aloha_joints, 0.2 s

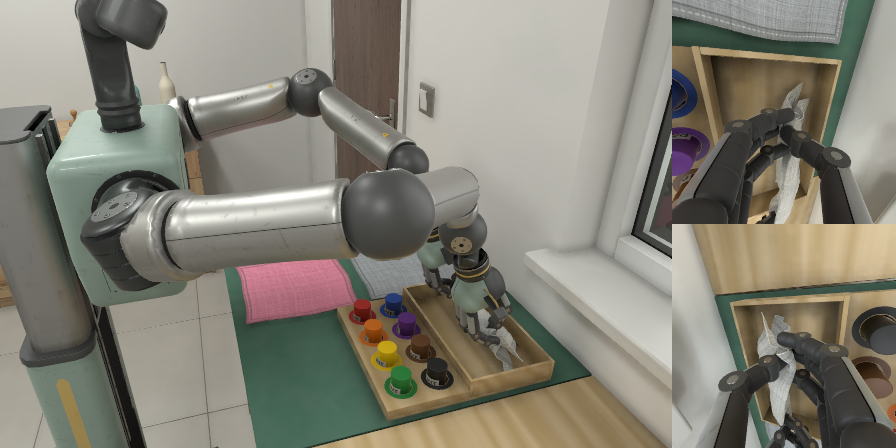R joints 110 38 -120 97 -61 -3 -31, 638 -231 99, 33 0 -94, -94 0 -33, 0, tips 0 -3 142, 23 2 143, 0 14 148, -23 1 144. L joints 105 -5 -118 71 -62 3 -11, 648 -62 84, 35 0 -94, 94 0 35, 0, tips 0 5 142, 23 2 143, 0 -13 148, -23 1 143. Torso joints 677. Base. Camera 174 -890 721, 23 86 -46, 96 -27 -2
[1.835, -0.092, -2.060, 1.247, -1.080, 0.059, -0.197, 0.00, 0.000, 0.005, 0.142, 0.023, 0.002, 0.143, 0.000, -0.013, 0.148, -0.023, 0.001, 0.143, 1.924, 0.661, -2.092, 1.700, -1.063, -0.053, -0.549, 0.00, 0.000, -0.003, 0.142, 0.023, 0.002, 0.143, 0.000, 0.014, 0.148, -0.023, 0.001, 0.144, 0.677, 0.000, 0.000, 0.000]

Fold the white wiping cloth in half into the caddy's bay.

[1.848, -0.095, -2.058, 1.233, -1.084, 0.062, -0.207, 0.00, 0.000, -0.005, 0.138, 0.023, 0.002, 0.143, 0.000, 0.002, 0.143, -0.023, 0.002, 0.143, 1.938, 0.661, -2.082, 1.691, -1.065, -0.058, -0.555, 0.00, 0.000, 0.005, 0.138, 0.023, 0.001, 0.143, 0.000, 0.000, 0.143, -0.023, 0.001, 0.144, 0.677, 0.000, 0.000, 0.000]
